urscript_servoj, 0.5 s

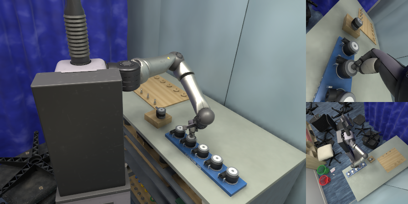R joints 92 54 -59 114 -67 96 13, 69 -464 78, 0 -1 -100, 99 -11 0, 0, tips 6 40 103, 15 38 104, 5 37 61, -8 34 54. Torso joints 801. Base. Camera -712 -50 763, 83 -23 -51, -24 -97 4
servoj([1.6038, 0.9403, -1.0331, 1.9883, -1.1741, 1.6779, 0.2260])
rq_move(255)
set_thumb([0.006, 0.040, 0.103])
set_index([0.015, 0.038, 0.104])
set_middle([0.005, 0.037, 0.061])
set_ring([-0.008, 0.034, 0.054])
set_torso([0.801])
set_base([0.000, 0.000, 0.0000])

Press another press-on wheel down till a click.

servoj([1.6634, 0.7256, -1.0800, 2.0935, -1.1829, 1.6908, 0.2237])
set_thumb([0.013, 0.049, 0.100])
set_index([0.016, 0.031, 0.100])
set_middle([0.005, 0.037, 0.056])
set_ring([-0.008, 0.034, 0.050])
set_base([0.000, 0.000, -0.0001])
